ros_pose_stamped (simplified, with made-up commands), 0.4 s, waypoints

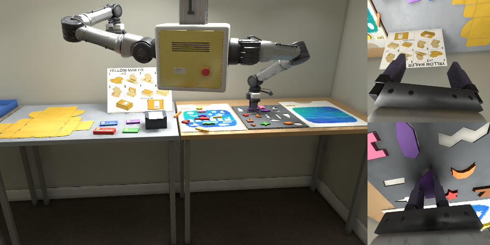R 500 -307 45, 0 0 -100, -97 -25 0, 25. L 366 515 446, 0 0 -100, 0 100 0, 94. Base. Camera -1267 -189 613, 92 17 -36, 18 -98 -1
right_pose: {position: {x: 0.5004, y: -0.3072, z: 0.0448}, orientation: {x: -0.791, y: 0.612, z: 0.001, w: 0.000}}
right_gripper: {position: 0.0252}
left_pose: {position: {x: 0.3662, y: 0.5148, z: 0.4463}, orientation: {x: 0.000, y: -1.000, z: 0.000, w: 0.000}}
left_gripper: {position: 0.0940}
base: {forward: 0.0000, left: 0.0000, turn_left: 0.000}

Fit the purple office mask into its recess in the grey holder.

right_pose: {position: {x: 0.5004, y: -0.3072, z: 0.0379}, orientation: {x: -0.790, y: 0.613, z: 0.000, w: 0.000}}
right_gripper: {position: 0.0194}
left_pose: {position: {x: 0.3659, y: 0.5147, z: 0.4467}, orientation: {x: 0.000, y: -1.000, z: 0.000, w: 0.000}}
base: {forward: 0.0001, left: 0.0000, turn_left: 0.000}
